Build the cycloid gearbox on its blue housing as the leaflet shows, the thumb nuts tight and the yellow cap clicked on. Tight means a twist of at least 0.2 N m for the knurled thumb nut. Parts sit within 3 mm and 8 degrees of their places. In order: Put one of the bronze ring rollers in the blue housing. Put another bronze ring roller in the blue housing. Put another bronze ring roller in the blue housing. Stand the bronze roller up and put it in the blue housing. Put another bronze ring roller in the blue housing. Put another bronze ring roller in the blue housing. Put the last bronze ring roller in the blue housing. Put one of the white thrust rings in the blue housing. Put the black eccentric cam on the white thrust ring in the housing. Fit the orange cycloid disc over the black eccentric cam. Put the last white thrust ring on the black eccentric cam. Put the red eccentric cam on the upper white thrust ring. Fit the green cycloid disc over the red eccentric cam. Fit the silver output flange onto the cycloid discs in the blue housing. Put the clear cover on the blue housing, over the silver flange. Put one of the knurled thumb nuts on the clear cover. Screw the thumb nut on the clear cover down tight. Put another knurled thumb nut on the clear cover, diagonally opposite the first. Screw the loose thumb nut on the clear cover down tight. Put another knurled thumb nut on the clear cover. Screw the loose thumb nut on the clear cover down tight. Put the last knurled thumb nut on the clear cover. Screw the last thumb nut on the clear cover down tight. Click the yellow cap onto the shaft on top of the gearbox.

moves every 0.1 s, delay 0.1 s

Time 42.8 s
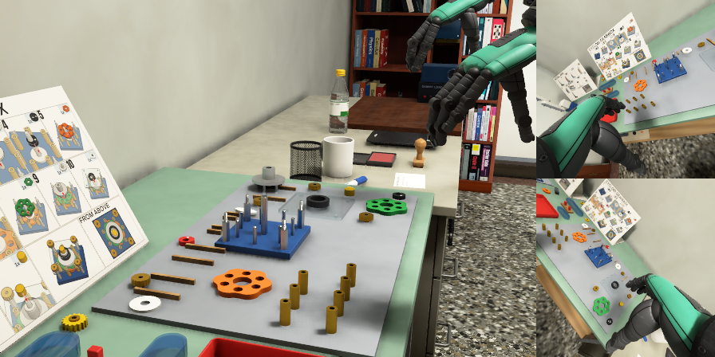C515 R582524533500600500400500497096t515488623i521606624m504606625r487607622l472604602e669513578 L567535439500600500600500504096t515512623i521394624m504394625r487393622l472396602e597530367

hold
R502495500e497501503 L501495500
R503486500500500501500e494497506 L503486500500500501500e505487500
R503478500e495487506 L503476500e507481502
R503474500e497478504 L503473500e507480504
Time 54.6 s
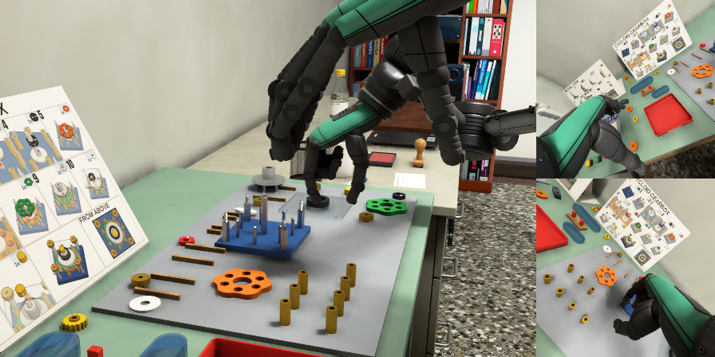C515 R523565461501600500400501504020t515521625i515569626m506543574r490540566l479539560e590553524 L518520359500600500598500479096t515512623i521394624m504394625r487393622l472396602e572521292

R478522466500496501500t500502500i499500500m500500501r500501500l500501500
R483520474499497500500t501511498i501493499m500500499r500500499l500500499 L501500500
R490517485499498500500t499494502i498512503m500500501r500500501l500500501e495510489
R495515495i499507501e501509495
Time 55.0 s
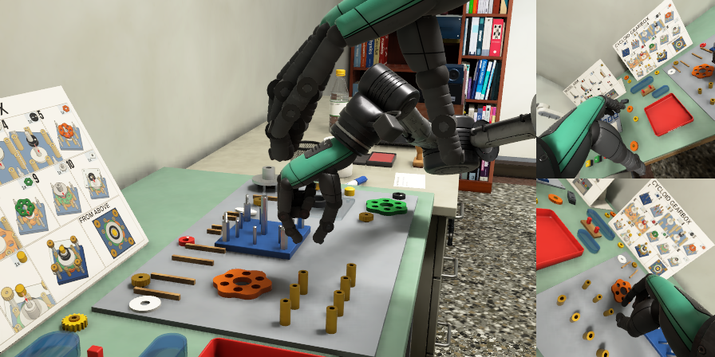C515 R513574447501600501400501498007t516530623i516561624m506543574r490540566l479539559e580557514 L518520358500600500598500479096t515512623i521394624m504394625r487393622l472396602e572521292

Rm500500501
R500503501
Rt500499500
hold
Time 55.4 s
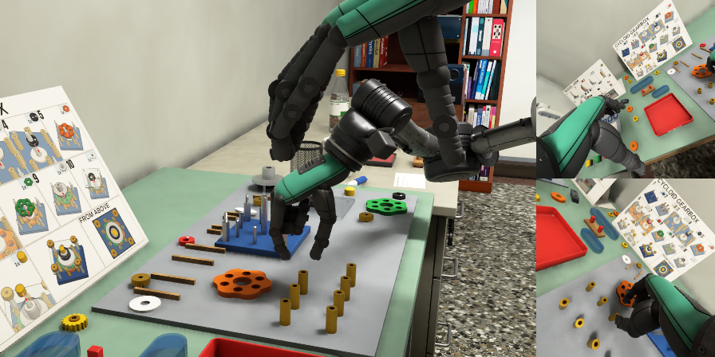C515 R512578445501600500400501497014t515526625i515567625m506544574r490540566l479539560e580559513 L518520358500600500598500479096t515512623i521394624m504394625r487393622l472396602e573521292

R500499500
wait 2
R501500501
R502505503
R504511505500500501500
R504516505
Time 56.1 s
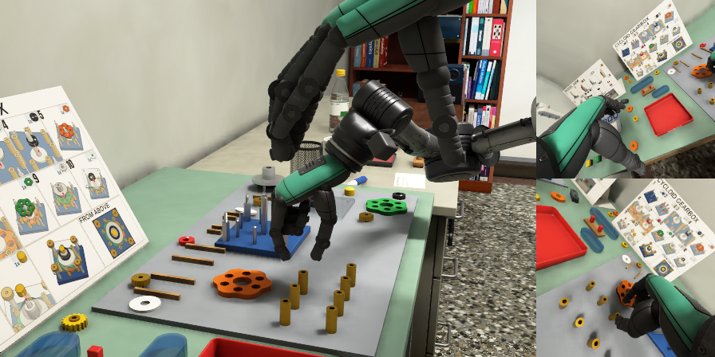C515 R512579446500600500400500497015t515526624i515567625m506544574r490540566l479539560e581560513 L518520358500600500598500479096t515512623i521394624m504394625r487393622l472396602e573521292

R504518504
R502515502
R501510501
R500505501
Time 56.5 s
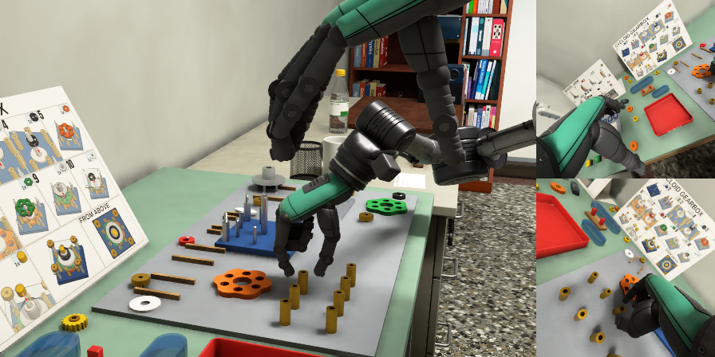C515 R513586447500600500400500497015t515526624i515567625m506544574r490540566l479539560e585562515 L518520358500600500598500479096t515512623i521394624m504394625r487393622l472396602e573521292

hold
hold
Rt500503500i500498500
Rt500506500i500496500
hold
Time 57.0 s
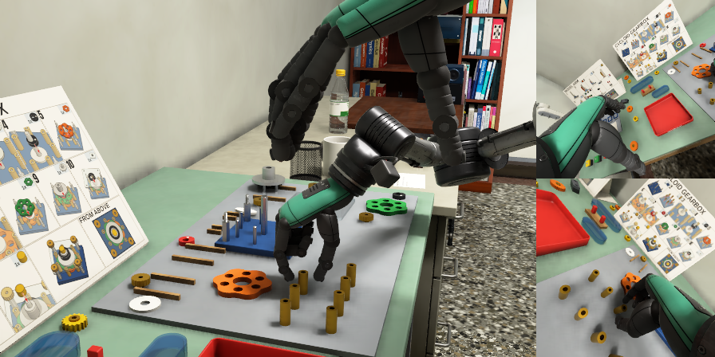C515 R513587447500600500400500497013t515527624i515567625m506544574r490540566l479539560e586562515 L518520358500600500598500479096t515512623i521394624m504394625r487393622l472396602e573521292

Rt500505500i500496500
Rt500505500i500496500
Ri500496500
Rt500504500i500496500
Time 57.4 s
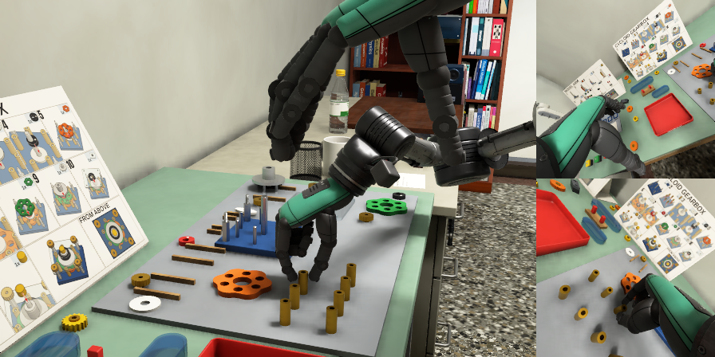C515 R513587447500600500400500497004t515534625i515562625m506544574r490540566l479539560e586562515 L518520358500600500598500479096t515512623i521394624m504394625r487393622l472396602e573521292

Rt500500499
Rt501506498i501494498m500500499r500500499l500500499
Rt501513496i502488496m500500497r500500497l500500498
Rt502518494i503484494l501500497
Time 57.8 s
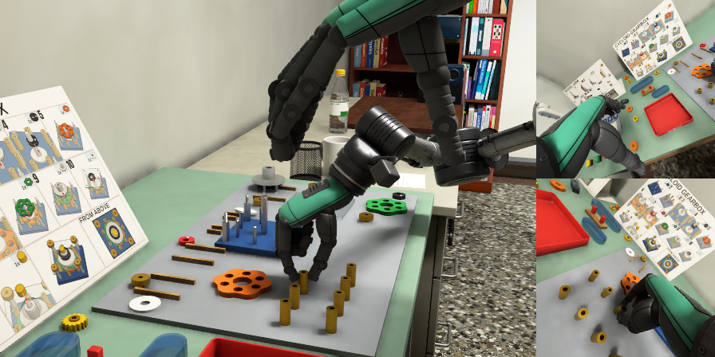C515 R513587447500600500400500497002t515534624i516560625m506544574r490540566l479539559e586562515 L518520358500600500598500479096t515512623i521394624m504394625r487393622l472396602e573521292

Rm500500497r500500497
Rm500500497r500500497l501501497
Ri502484494m500500497
Rm500500497r500500497l500500498
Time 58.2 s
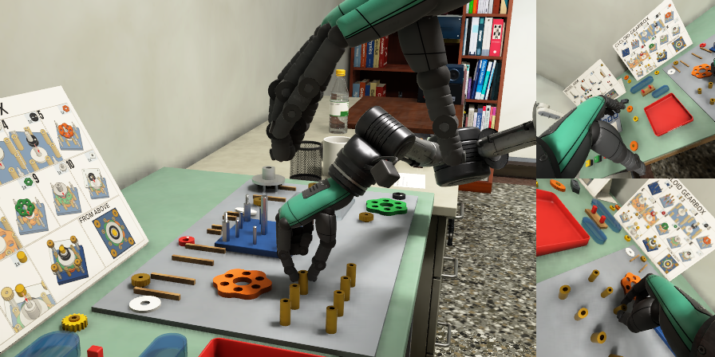C515 R513587447500600500400500497000t515536624i516559625m506544570r491540562l479539556e586562515 L518520358500600500598500479096t515512623i521394624m504394625r487393622l472396602e573521292

R500498500m500500497r500500497l500500498
R500488500
R500476500m500500497r499501497l500501498
R500466504
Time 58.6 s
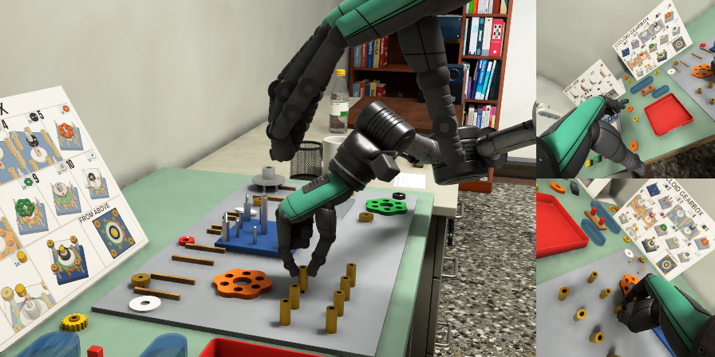C515 R513584447500600500400500497000t515536624i516559625m507544567r491540559l479540553e585561515 L518520358500600500598500479096t515512623i521394624m504394625r487393622l472396602e573521292

R498462510m500500497l500501498e493487502
R493468525e501488508
R489478538m500501498r500501499l500501499
R487483548500499500500
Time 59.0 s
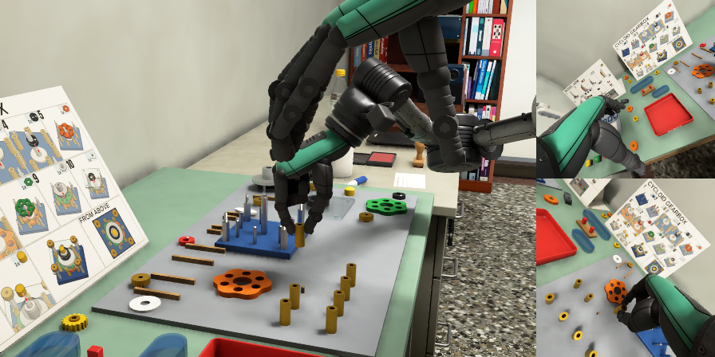C515 R511570455500600500400500497000t515536624i516559625m507544564r490541557l478541551e583556517 L518520358500600500598500479096t515512623i521394624m504394625r487393622l472396602e573521292

R487484552
R486485553r500502499
R486485552
R486485552500499500500
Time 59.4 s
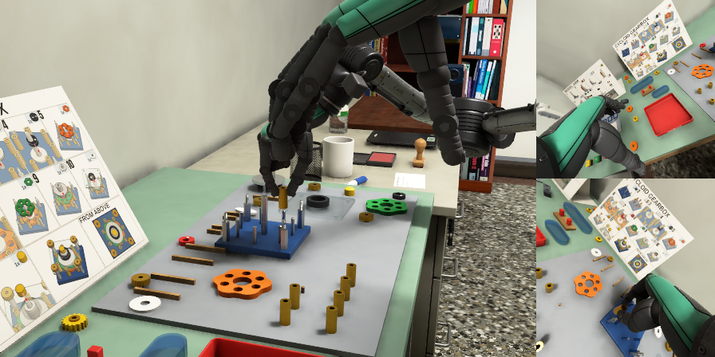C515 R506564477500600500400500496001t515536624i516559625m507545563r490543556l478542551e591551525 L518520358500600500598500479096t515512623i521394624m504394625r487393622l472396602e573521292

R486485552
R487485550
R488489545500500500500e503495503
R491503534e504501502
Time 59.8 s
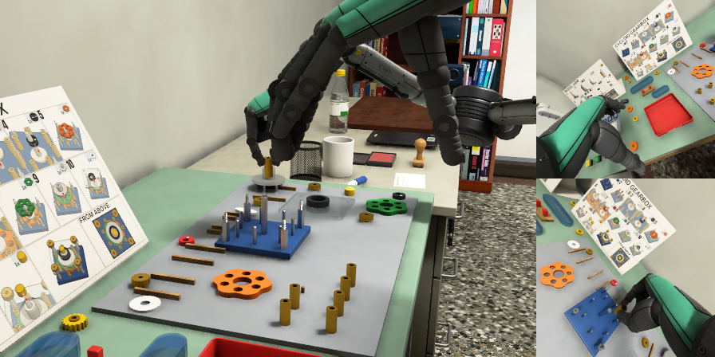C515 R500557498500600500400500495001t515536624i516559625m507545563r490543556l478542551e595546529 L518520358500600500598500479096t515512623i521394624m504394625r487393622l472396602e573521292

R494519522e507506502
R497532512
R499536504
R500530500
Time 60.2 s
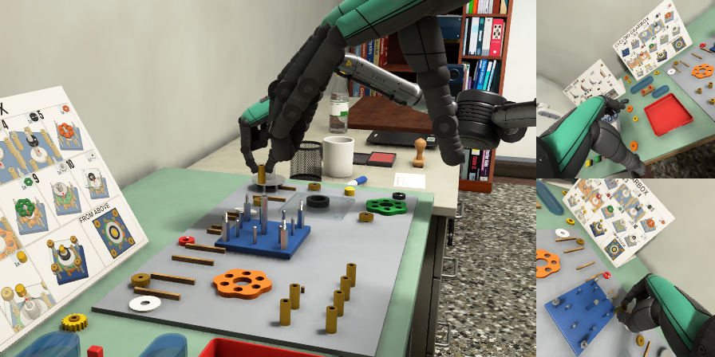C515 R498567507500600500400500495001t515536624i516559625m507545563r490543556l478542551e598548530 L518520358500600500598500479096t515512623i521394624m504394625r487393622l472396602e573521292

R501520499
R501509499
R500503500
R500500500
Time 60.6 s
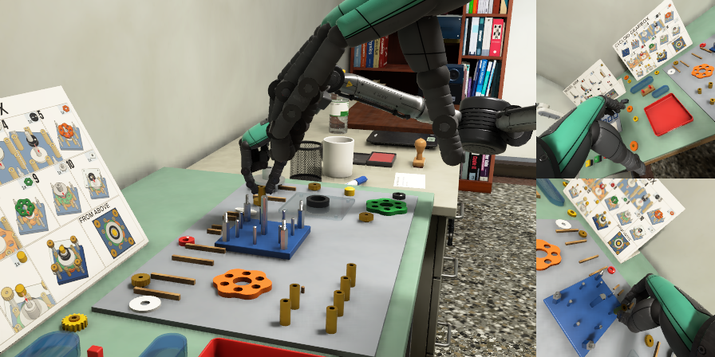C515 R498574507500600500400500495001t515536624i516559625m507545563r490543556l478542551e600551530 L518520358500600500598500479096t515512623i521394624m504394625r487393622l472396602e573521292

hold
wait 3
R500500500500499502500
R501502501499499505500
R501504501498500505500
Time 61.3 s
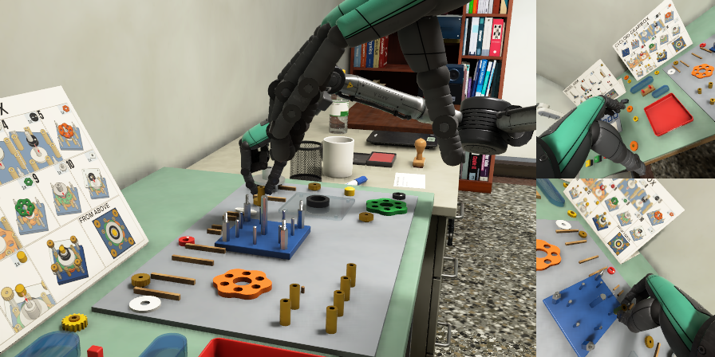C515 R498574507498600500400498494001t515536624i516559625m507545563r490543556l478542551e601551530 L518520358500600500598500479096t515512623i521394624m504394625r487393622l472396602e573521292

R501505500
R500505500
R500505500
R500506500
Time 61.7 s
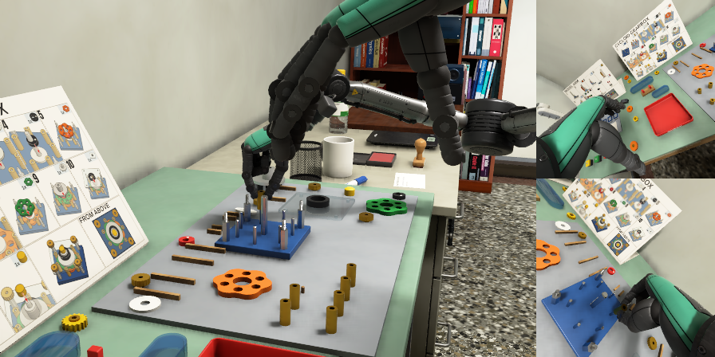C515 R498576507494600498400494494001t515536624i516559625m507545563r490543556l478542551e604552531 L518520358500600500598500479096t515512623i521394624m504394625r487393622l472396602e573521292

R501506500
R500505500
R500505500
R500505500
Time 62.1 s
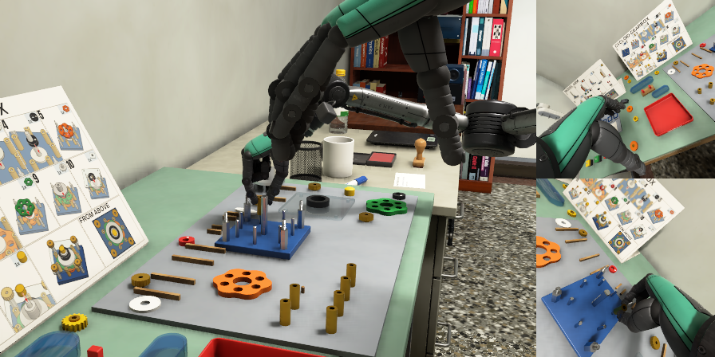C515 R498579507494600498400494494001t515536624i516559625m507545563r490543556l478542551e604552531 L518520358500600500598500479096t515512623i521394624m504394625r487393622l472396602e573521292

R500505500
R500505500
R501505500
R501505500
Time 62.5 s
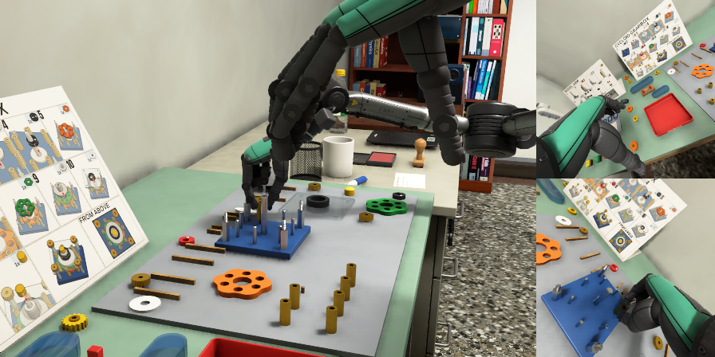C515 R498581507494600498400494494001t515536624i516559625m507545563r490543556l478542551e605553531 L518520358500600500598500479096t515512623i521394624m504394625r487393622l472396602e573521292

R500505500
R500504500
hold
hold
